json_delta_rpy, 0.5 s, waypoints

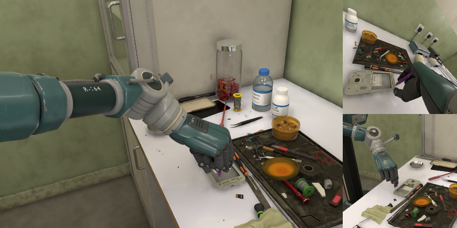R 612 -337 54, 16 -1 -99, 83 -53 14, 10, tips 15 29 124, 15 65 126, 6 43 72, -10 40 65, -21 39 60. Camera 398 -757 447, 26 83 -49, 94 -33 -8

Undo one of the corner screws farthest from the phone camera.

{"arm": {"position": {"x": -1.7, "y": -0.6, "z": -6.7}, "rotation": {"roll": 0.0, "pitch": 0.5, "yaw": 0.0}, "grip": 0.00, "thumb": {"thumb_x": 0.1, "thumb_y": 7.2, "thumb_z": 0.0}, "index": {"index_x": 0.0, "index_y": -6.1, "index_z": 0.1}, "middle": {"middle_x": 0.0, "middle_y": 0.0, "middle_z": 2.0}, "ring": {"ring_x": -0.2, "ring_y": 0.0, "ring_z": 0.9}, "little": {"little_x": 0.8, "little_y": 0.0, "little_z": -0.1}}}
